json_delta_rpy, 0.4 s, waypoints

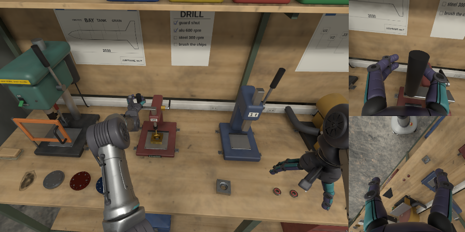R 326 17 461, 0 0 -100, 0 100 0, 83, tips 0 -50 96, 8 49 97, -8 49 97. L 331 645 303, 66 75 -7, 75 -66 0, 26, tips 0 19 96, 8 -18 97, -8 -18 97. Camera 35 61 813, 47 53 -70, 75 -66 0

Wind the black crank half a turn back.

{"right": {"position": {"x": -1.0, "y": 0.3, "z": 0.7}, "rotation": {"roll": 0.0, "pitch": -0.1, "yaw": 0.0}}, "left": {"position": {"x": 1.9, "y": -2.3, "z": -0.1}, "rotation": {"roll": 0.1, "pitch": 0.0, "yaw": -0.1}, "grip": 0.51, "thumb": {"thumb_x": 0.0, "thumb_y": 9.0, "thumb_z": -0.1}, "index": {"index_x": 0.0, "index_y": -11.0, "index_z": 0.0}, "middle": {"middle_x": 0.0, "middle_y": -11.0, "middle_z": 0.0}}}
